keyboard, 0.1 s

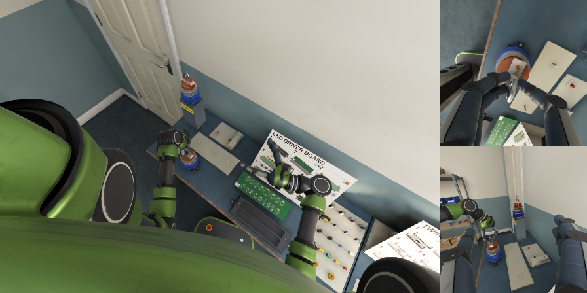R 140 628 296, -62 0 78, 78 0 62, 126, tips 0 -75 146, 12 74 147, -12 74 147. L -177 854 420, 1 100 -2, 34 1 94, 10, tips 0 14 145, 12 -13 146, -12 -13 146. Camera 1025, 0 89 46, 100 0 0

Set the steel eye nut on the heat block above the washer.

L> f2 x10
